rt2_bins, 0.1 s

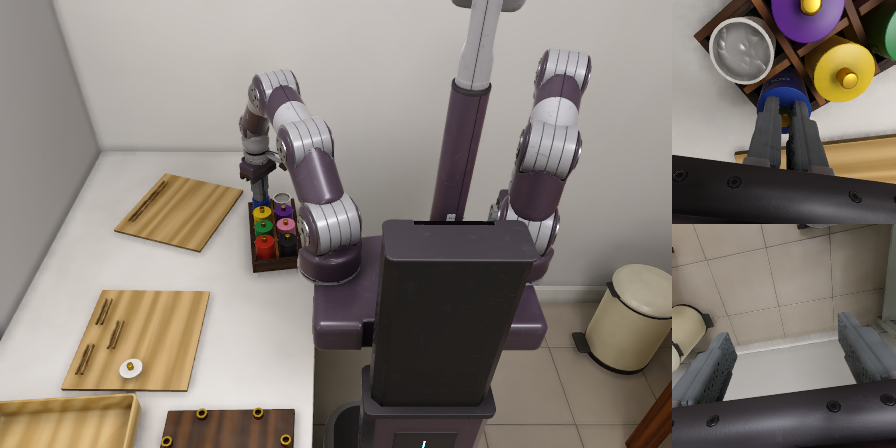R 310 -274 112, 0 0 -100, 0 100 0, 94. L 489 383 87, -1 0 -100, -81 59 1, 12. Base. Camera -732 190 1072, 74 -1 -67, -1 -100 1

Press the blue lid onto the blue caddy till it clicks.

0 128 128 128 128 128 128 0 128 128 128 128 128 128 255 128 128 128
